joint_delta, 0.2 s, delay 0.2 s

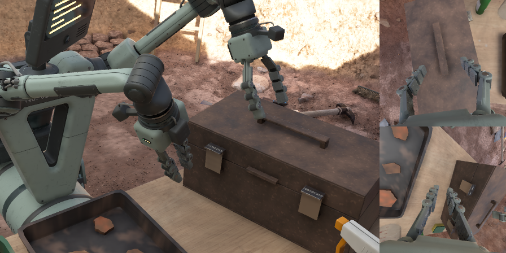R joints 120 1 -109 30 -33 100 -160, 647 36 165, -12 42 -90, -23 87 44, 23. L joints -32 142 57 79 109 -85 47, 637 281 228, 48 13 -87, 27 -96 0, 89. Torso joints 224. Camera 1253 -452 705, -67 55 -50, 61 79 6

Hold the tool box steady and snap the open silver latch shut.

R503482502441494539481562 L511542512407526454450527
